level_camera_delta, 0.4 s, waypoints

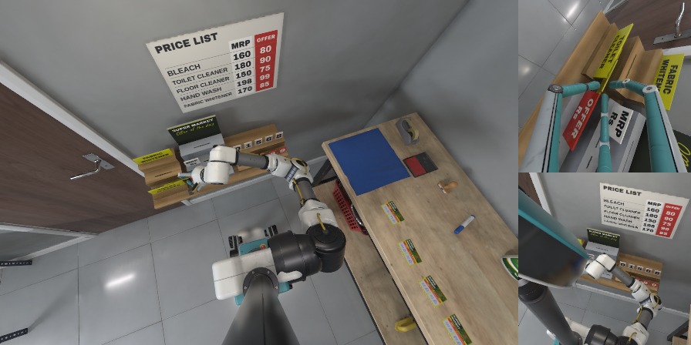R -337 874 326, -65 73 22, -30 -51 81, 21, tips 0 -17 199, 15 8 199, -14 8 199. Base. Camera 955, 0 93 37, 100 0 0

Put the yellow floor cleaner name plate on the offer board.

R495511505500500500501t500500500i500500500m500500500 B500500500
